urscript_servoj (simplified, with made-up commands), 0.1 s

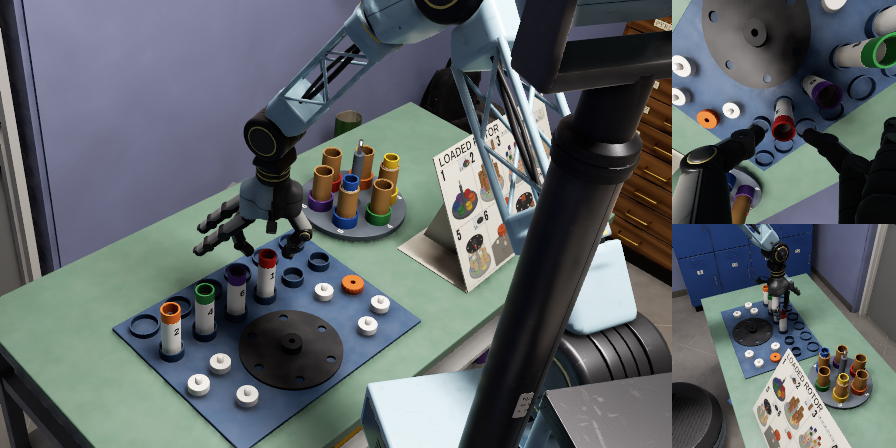R joints -10 44 17 105 -28 32 -30, 679 256 1000, 7 -2 -100, 24 97 0, 51, tips 0 -38 176, 30 125 157, 0 36 178, -30 124 157. Torso joints 666. Camera -465 525 2007, 74 -26 -62, -25 -96 10
servoj([-0.1800, 0.7733, 0.3020, 1.8275, -0.4866, 0.5608, -0.5259])
rq_move(170)
set_thumb([0.000, -0.038, 0.176])
set_index([0.030, 0.125, 0.157])
set_middle([0.000, 0.036, 0.178])
set_ring([-0.030, 0.124, 0.157])
set_torso([0.666])

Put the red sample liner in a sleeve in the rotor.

servoj([-0.1893, 0.7878, 0.2907, 1.8297, -0.4956, 0.5405, -0.5171])
rq_move(184)
set_thumb([0.000, -0.033, 0.176])
set_index([0.030, 0.124, 0.157])
set_middle([0.000, 0.031, 0.178])
